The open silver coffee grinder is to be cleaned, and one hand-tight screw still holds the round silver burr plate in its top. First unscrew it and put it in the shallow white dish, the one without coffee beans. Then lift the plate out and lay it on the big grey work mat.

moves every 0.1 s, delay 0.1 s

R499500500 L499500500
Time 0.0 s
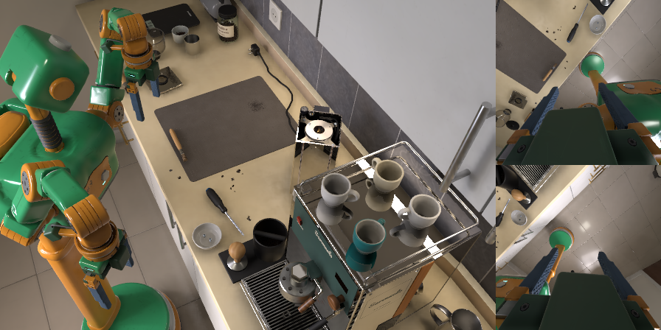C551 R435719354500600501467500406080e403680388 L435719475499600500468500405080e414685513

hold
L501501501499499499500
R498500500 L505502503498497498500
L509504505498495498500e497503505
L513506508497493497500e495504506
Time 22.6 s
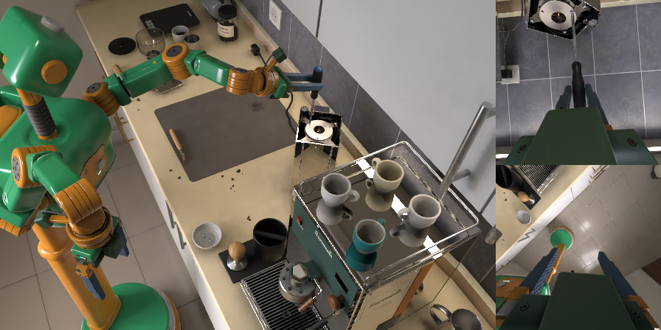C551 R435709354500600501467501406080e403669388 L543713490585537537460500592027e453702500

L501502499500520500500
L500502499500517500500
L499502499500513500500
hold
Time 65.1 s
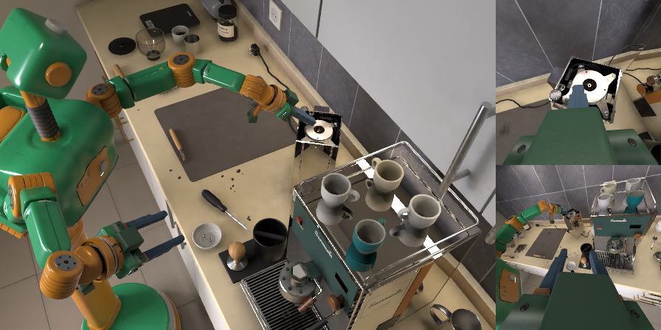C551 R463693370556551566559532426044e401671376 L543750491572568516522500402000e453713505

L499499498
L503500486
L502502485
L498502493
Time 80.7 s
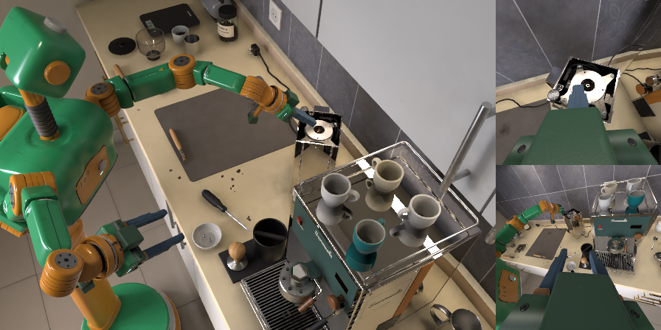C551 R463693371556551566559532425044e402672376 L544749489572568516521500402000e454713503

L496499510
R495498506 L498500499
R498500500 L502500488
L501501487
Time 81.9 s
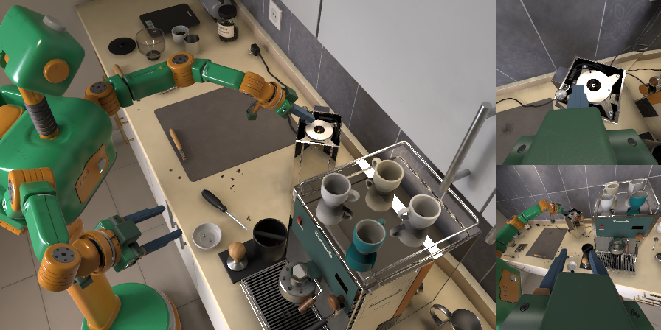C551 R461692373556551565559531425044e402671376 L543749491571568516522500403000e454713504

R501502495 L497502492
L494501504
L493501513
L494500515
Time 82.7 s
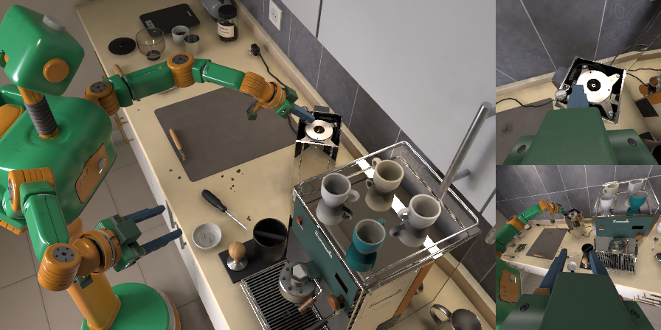C551 R462692373556551565559531425044e402672376 L543749491571568516522500403000e454713504

L496501494
L493501506
L492500515
R495499503 L494499515
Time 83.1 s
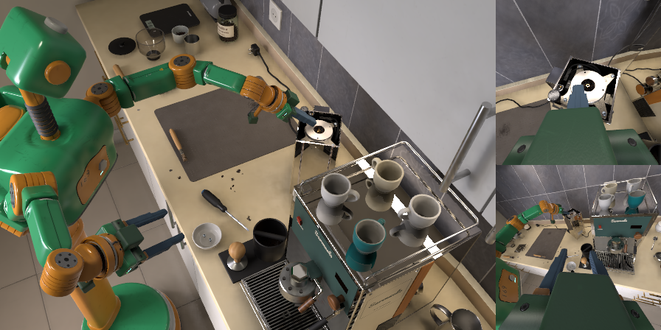C551 R463693371556551566559532425044e402672376 L544749489572568516521500402000e454713503

L496499508
L499499497
L502500486
R501502496 L501501486
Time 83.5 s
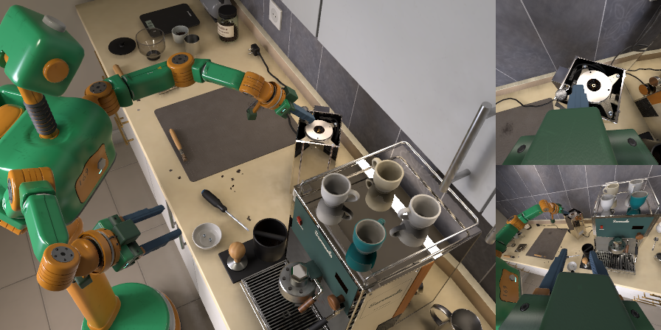C551 R461692373556551565559531425044e402671376 L543749491571568516522500403000e454713504

L497502493
L494501505
L493500515
L494500515
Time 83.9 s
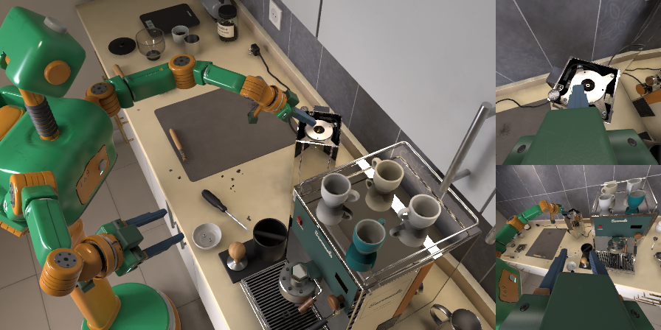C551 R463693371556551566559532425044e402672376 L544749489572568516521500402000e454713503

L496500509
R497499505 L500500497
L502500487
L500501487
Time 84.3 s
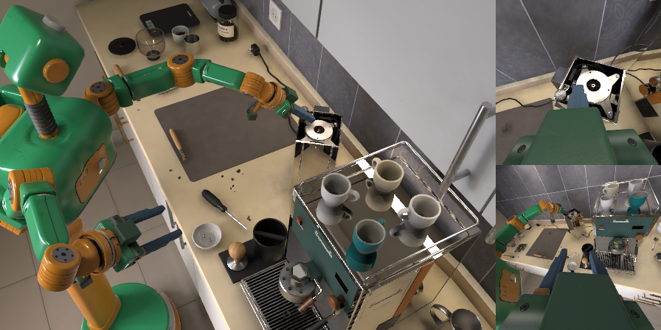C551 R462692373556551565559531425044e402672376 L543749491571568516522500403000e454713504

L497501492
L495501496
R497500501
hold
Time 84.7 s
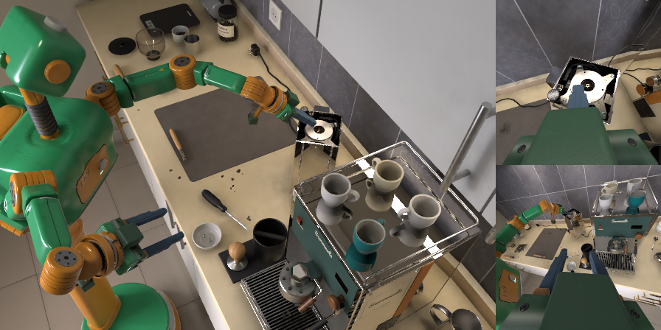C551 R463693372556551566559532425044e402672376 L544749488571568516522500402000e455713502

hold
R497500498 L494500508
L493500515
L495499515
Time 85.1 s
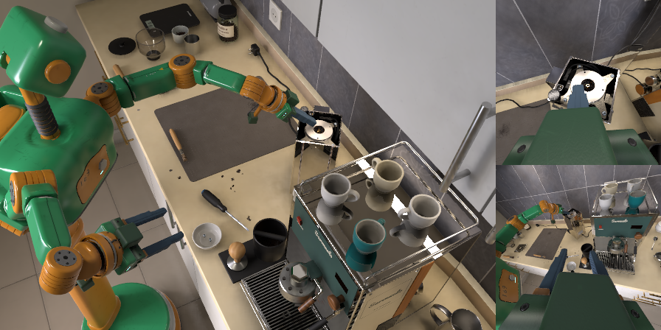C551 R462693371556551565559532425044e402672376 L544749489572568515521500402000e454713503

L496499510
L499500500
L502500489
L501501486
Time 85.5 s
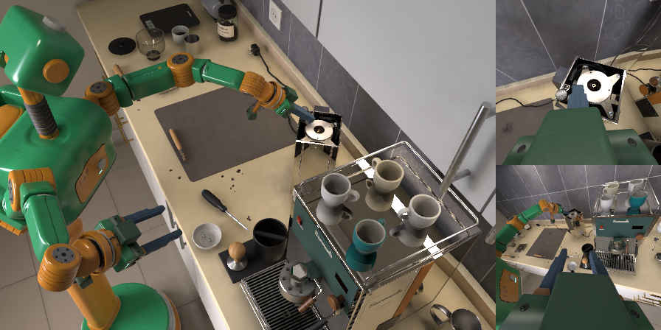C551 R461692373556551565559531425044e402672376 L543749492571568516522500403000e454713504

L498501492
L494501504
L492500515
L494499515
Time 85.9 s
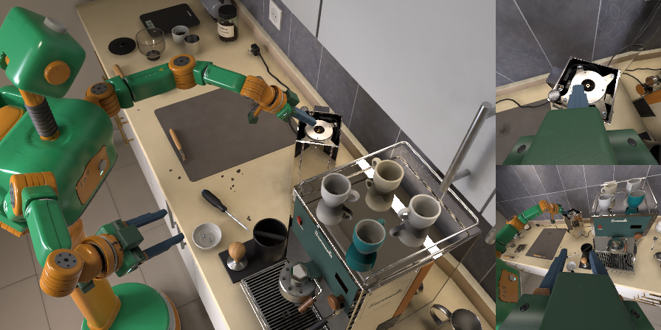C551 R463693371556551566559532425044e402672376 L544749489572568516521500402000e454713503

L496499508
R496499505 L500499497
L503500486
L501501486
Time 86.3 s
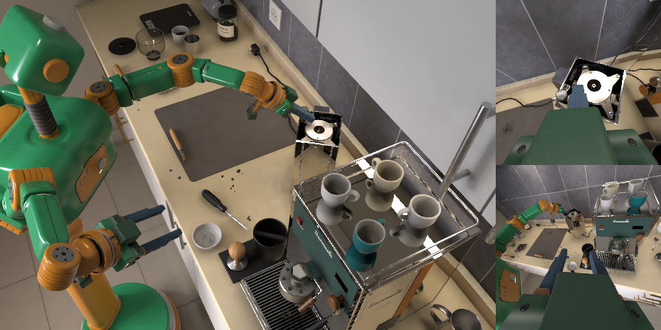C551 R461692373556551565559531425044e402672376 L543749491571568516522500403000e454713504

L497501494
L494501506
R497499502 L492500516
L494499515
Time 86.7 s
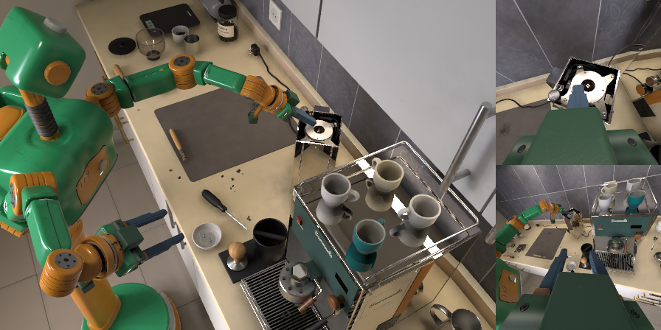C551 R463693371556551566559532425044e402672376 L544749489572568516522500402000e454713503

L497499507
R497499503 L500499495
R499501499 L503500486
L501501487
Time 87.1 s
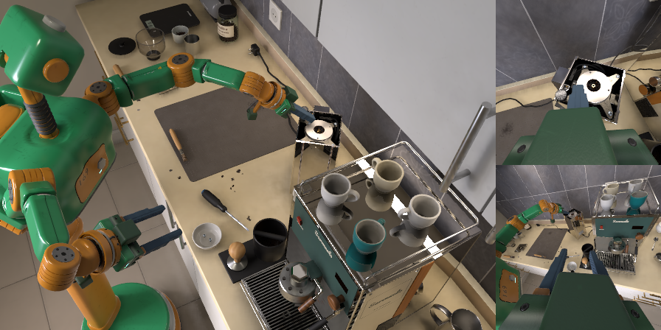C551 R462692373556551565559531425044e402672376 L543749491571568516522500403000e454713503

L497501495
R498500500 L493500507
L492500516
L494499515
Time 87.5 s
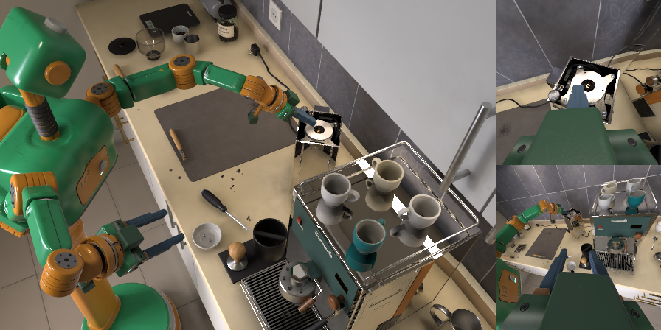C551 R463693371556551566559532425044e402672376 L544749489572568516522500402000e454713503

R495499504 L497499507
L501499494
R500501498 L503500484
L501501486
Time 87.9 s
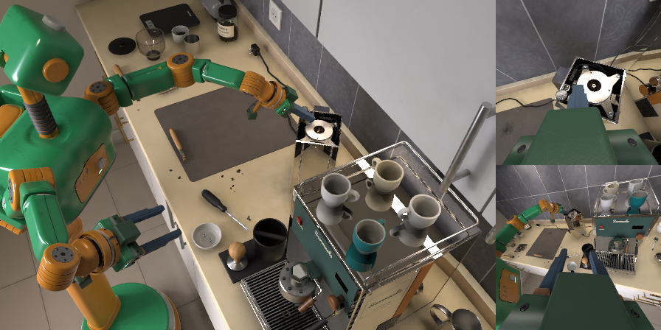C551 R461693373556551565559531425044e402672376 L543749492571568516522500403000e454713503

L497501495e501497499
L493500508
L492499516
L494499515
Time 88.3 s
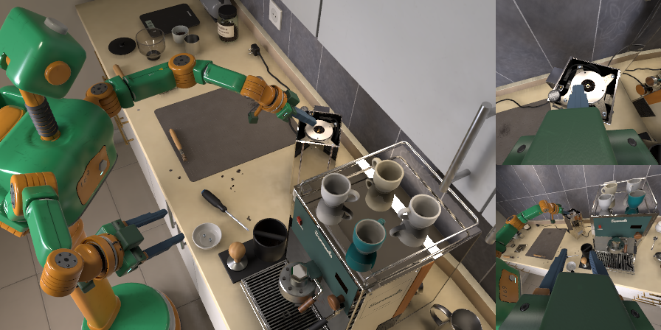C551 R463693371556551566558532425044e402672376 L544749489572568516521500402000e454712503

L496499507
L500499495
L503500485
L501501487
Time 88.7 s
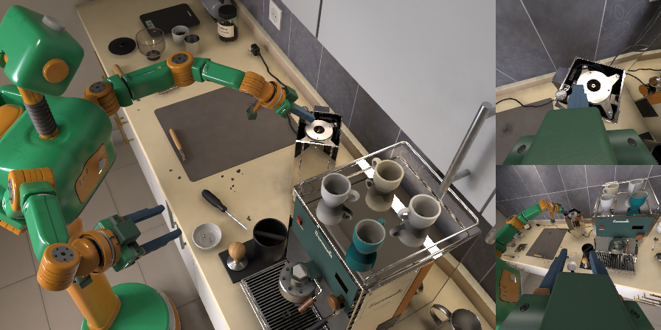C551 R461692373556551565559531425044e402672376 L543749491571568516522500403000e454712503

L497501495
L493501507
L492500515
L494499515
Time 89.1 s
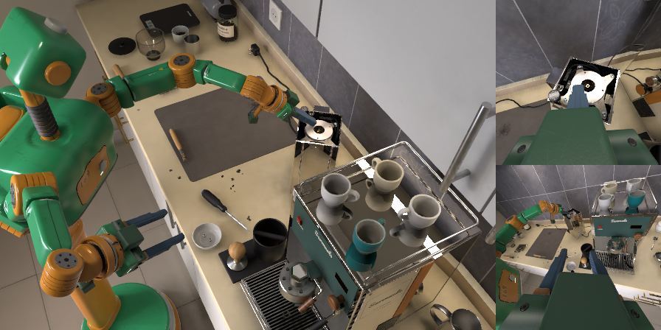C551 R463693371556551566559532425044e402672376 L544749489572568515521500402000e454712503

L496499508
L499499497
L503500486
L501502486
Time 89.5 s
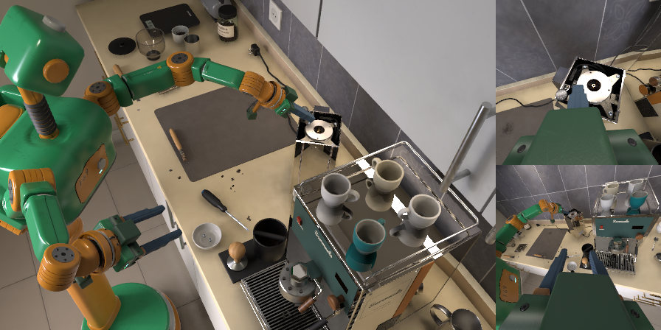C551 R461692373556551565559531425044e402672376 L543749491571568516522500403000e454712504

L497502493
hold
hold
hold
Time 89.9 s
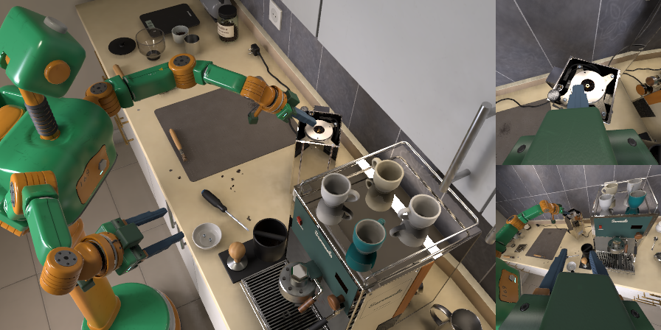C551 R462693372556551566559532425044e402672376 L544749489571568516522500402000e454712502

R497500500
L496500501
L495500508
L494500515
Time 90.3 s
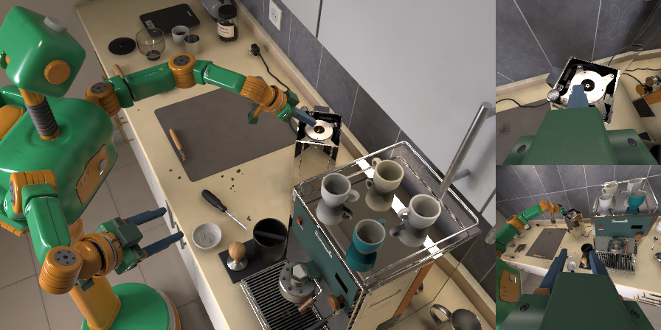C551 R462693372556551565559532425044e402672376 L544749489572568516522500402000e454712502

L495499515
L496499510
L500499498
L503500486
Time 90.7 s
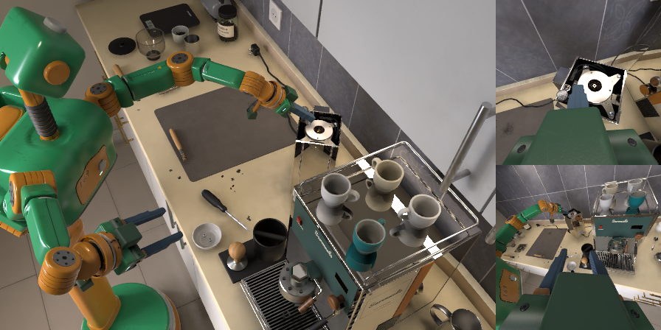C551 R462693372556551566559531426044e402672376 L543749493571568516522500403000e453712505

L501501485
L496501493
L493500507
L492500516
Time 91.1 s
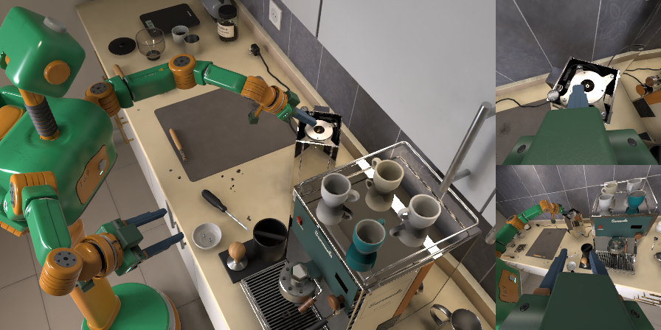C551 R463693371556551566559532425044e402672376 L544749488571568516522500402000e455712502

L494499515
L497499507
R497500503 L501499495
L503500485
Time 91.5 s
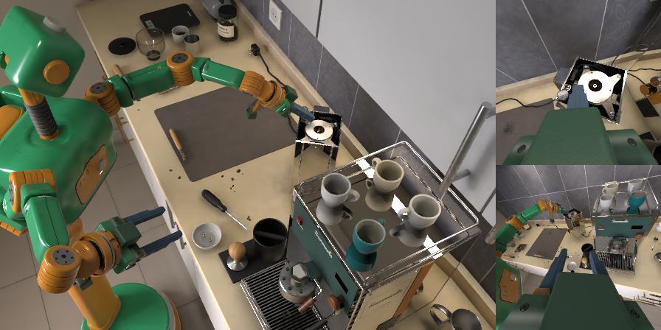C551 R461693373556551565559531425044e402672376 L543749492571568516522500403000e453712505

R501502496 L501501487
L496501495
L493500507
L492500516
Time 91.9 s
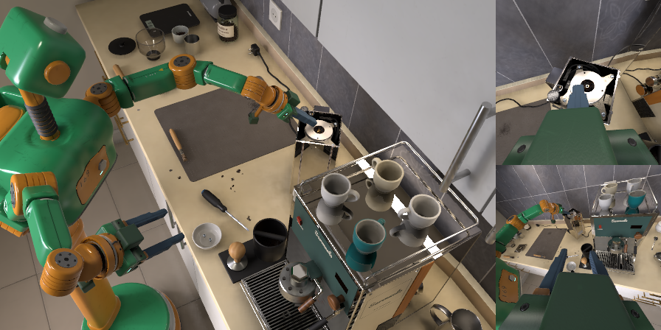C551 R463693371556551566559532426044e402672376 L544749488571568516522500402000e455712502

L494499515
L496499507
L501499494
L503500485
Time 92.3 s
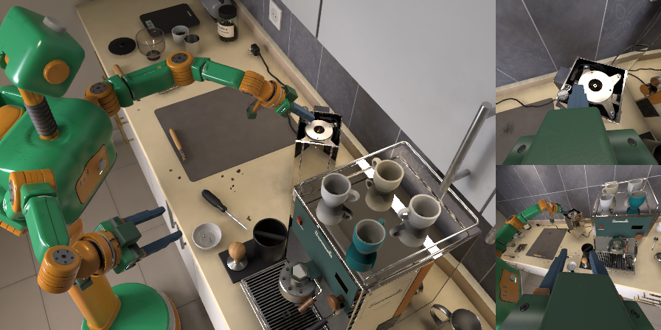C551 R461693373556551565559531425044e402672376 L543749493571568516522500403000e453712505

L501501486
L497501494
L493500507
L492499515
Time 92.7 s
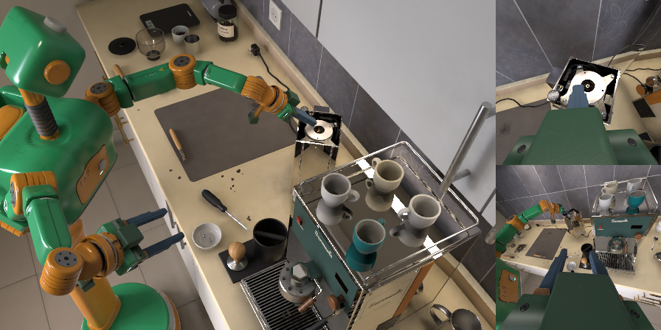C551 R463693371556551566559532425044e403672376 L544749489571568516522500402000e455712502

L494499515
L496499509
L498499498
L502500487
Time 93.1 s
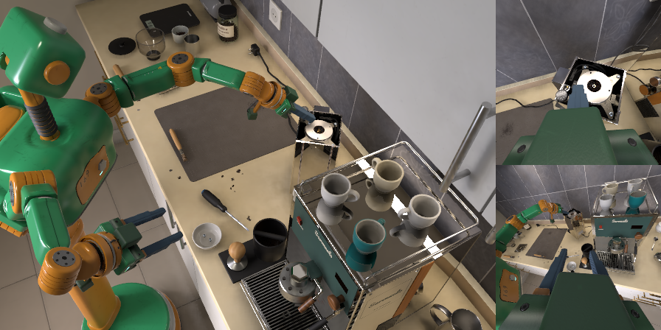C551 R462693372556551566559531426044e402672376 L543749492571568516522500403000e453712505

L502501486
L498502493
L494501505
R497499501 L492500515
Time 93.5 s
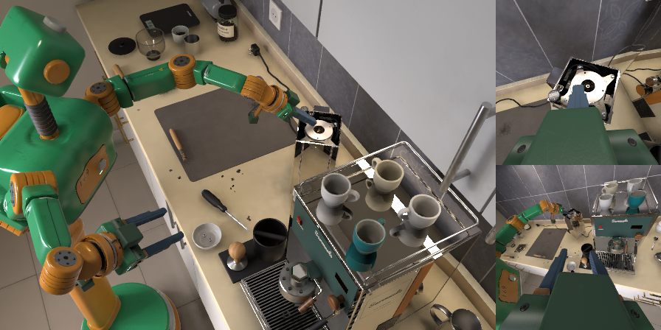C551 R463693371556551566559532425044e403672376 L544749489571568516522500402000e455712502

L494499515
L496499509
R496499505 L499499497
R498501500 L502500486
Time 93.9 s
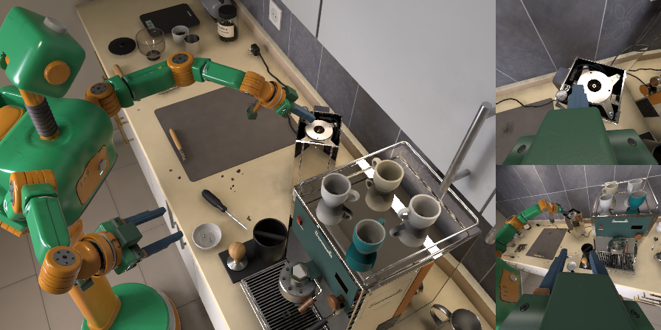C551 R462693373556551566559531426044e402672376 L543749492571568516522500403000e453712505

L501501486
L497502493
L494501505
L493500515
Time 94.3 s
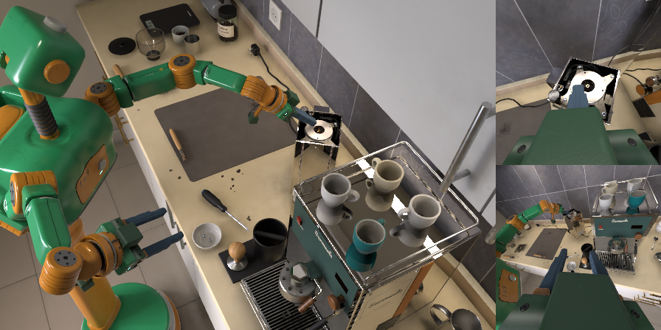C551 R462693371556551566559532425044e403672376 L544749489571568516522500402000e455712502

L494499515
L496499510
L499500499
R498500501 L502500487
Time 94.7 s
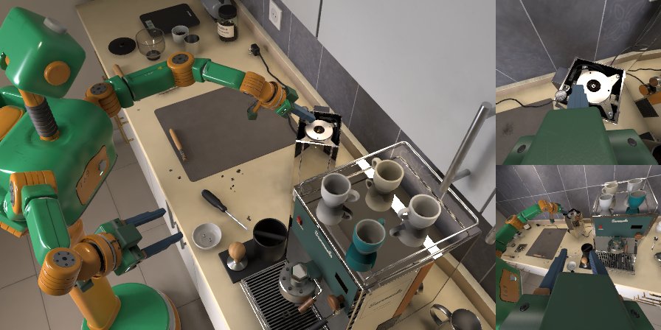C551 R462693371556551566559532426044e402672376 L543749492571568516522500402000e453712505

L500501487
R501502495 L497501492
hold
hold
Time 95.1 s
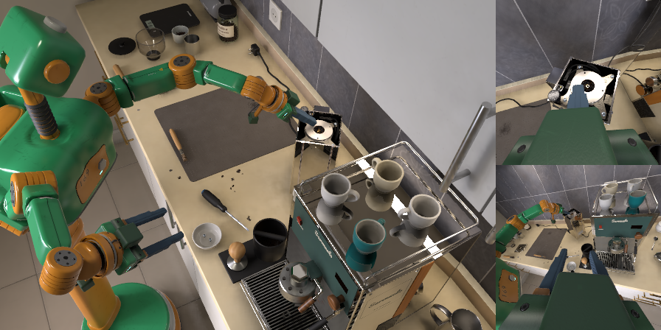C551 R463693372556551566559532425044e403672376 L544749488571568517522500403000e455712502

hold
hold
L494500508
L493500515
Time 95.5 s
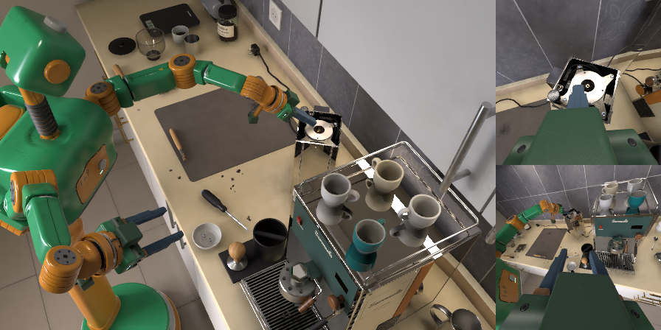C551 R462693372556551565559531425044e402672376 L544749489572568516522500402000e455712502

L494500515
L496499509
R496499504 L499499497
L503500486
